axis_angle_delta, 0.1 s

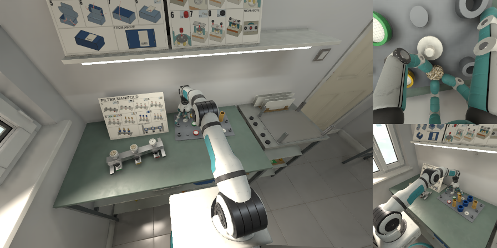R 788 46 18, 0 0 -100, 94 33 0, 26, tips 0 -21 132, 103 -34 137, 12 17 132, -12 17 132, -103 -33 137. Base. Camera 21 173 817, 65 -12 -75, -18 -98 0

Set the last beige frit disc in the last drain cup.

position: 0.0 0.0 0.3; gripper: 1.1; thumb: 0.0 0.4 -0.2; index: -0.3 0.1 0.1; middle: -0.1 -0.3 -0.1; ring: 0.1 -0.2 -0.1; little: 0.6 0.2 0.4
